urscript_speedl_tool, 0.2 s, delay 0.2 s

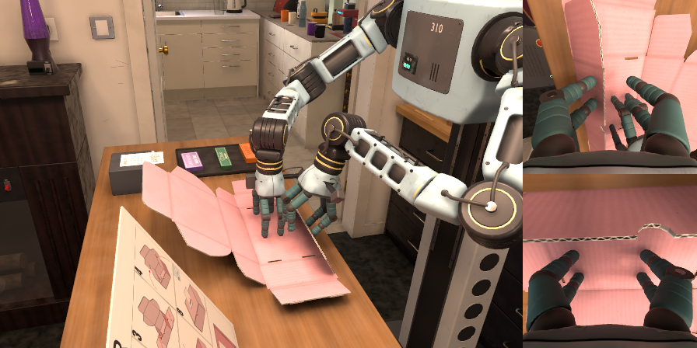R 22 553 851, 0 100 0, 21 0 -98, 81, tips 19 -49 131, 19 48 131, -19 49 131, -19 -48 131. L 94 503 761, -33 94 -8, -92 -33 -23, 39, tips 19 30 131, 19 -26 130, -19 -26 131, -19 30 131. Base. Camera 570, 1 45 89, 100 -1 0

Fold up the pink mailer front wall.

speedl(in_tool([0.000, 0.000, 0.000, 0.00, 0.00, 0.00]), a=5) # right
rq_move(78) # right
set_thumb([0.000, 0.000, 0.000]) # right
set_index([0.000, 0.000, 0.000]) # right
set_middle([0.000, 0.000, 0.000]) # right
set_ring([0.000, 0.000, 0.000]) # right
speedl(in_tool([-0.009, -0.062, 0.028, -0.28, -0.78, 0.06]), a=5) # left
rq_move(161) # left
set_thumb([0.000, 0.000, 0.000]) # left
set_index([0.000, -0.010, 0.000]) # left
set_middle([0.000, -0.010, 0.000]) # left
set_ring([0.000, 0.000, 0.000]) # left
set_base([0.000, 0.000, 0.00])
